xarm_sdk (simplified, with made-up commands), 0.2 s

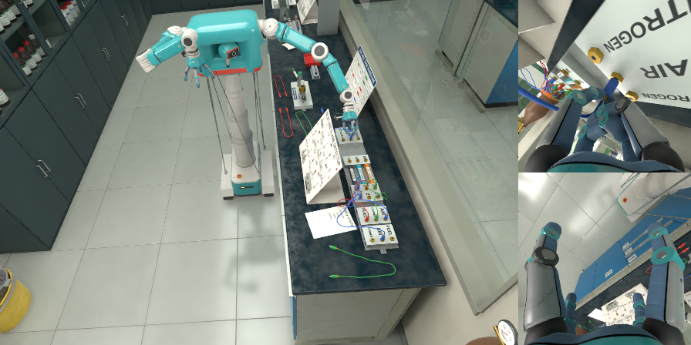R 400 -121 1290, 0 0 -100, 0 100 0, 126, tips 0 -73 123, 72 0 123, 0 72 123, -72 0 123. L 528 681 924, 71 6 -70, -70 -8 -71, 0, tips 0 -18 96, 8 0 123, 0 17 68, -8 0 123. Base. Camera 1940 223 2226, -67 -4 -74, 3 100 -8
right.set_servo_cartesian([400.3, -121.1, 1289.8, 180.0, -0.1, -180.0])
right.set_gripper_position(850)
right.move_thumb(0.0, -72.6, 123.2)
right.move_index(72.4, 0.0, 123.3)
right.move_middle(0.0, 72.4, 123.3)
right.move_ring(-72.4, 0.0, 123.3)
left.set_servo_cartesian([528.5, 681.1, 923.5, -134.4, -1.0, -84.2])
left.set_gripper_position(0)
left.move_thumb(0.0, -17.5, 96.0)
left.move_index(8.2, 0.0, 123.1)
left.move_middle(0.0, 16.6, 68.2)
left.move_ring(-7.9, 0.0, 123.5)
base.move(0.0, 0.0, 0.0)

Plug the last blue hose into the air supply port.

right.set_servo_cartesian([401.2, -120.1, 1289.7, 180.0, -0.1, -180.0])
right.move_thumb(0.0, -72.5, 123.2)
left.set_servo_cartesian([527.9, 681.8, 925.9, -134.8, -1.0, -84.3])
left.move_thumb(0.0, -23.3, 85.2)
left.move_index(0.7, 0.0, 119.8)
left.move_middle(0.0, 17.5, 78.8)
left.move_ring(-2.2, 0.0, 121.0)
